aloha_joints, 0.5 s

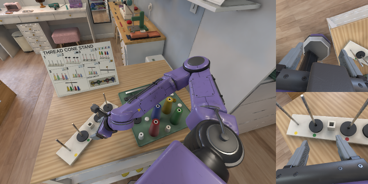R joints 94 59 68 141 21 62 48, 425 -86 102, 55 38 -75, 57 -82 1, 68. L joints 136 67 55 119 74 109 -134, 427 278 228, 0 0 -100, 56 -83 0, 94. Torso joints 687. Base. Camera 109 -54 641, 50 -45 -74, -67 -74 0
[2.380, 1.162, 0.960, 2.076, 1.288, 1.898, -2.334, 1.00, 1.636, 1.032, 1.183, 2.456, 0.369, 1.082, 0.841, 0.73, 0.687, 0.000, 0.000, 0.000]

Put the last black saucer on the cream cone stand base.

[2.380, 1.162, 0.959, 2.076, 1.287, 1.898, -2.334, 1.00, 1.788, 1.396, 1.009, 2.387, 1.158, 0.745, -0.218, 0.73, 0.687, 0.000, 0.000, 0.000]
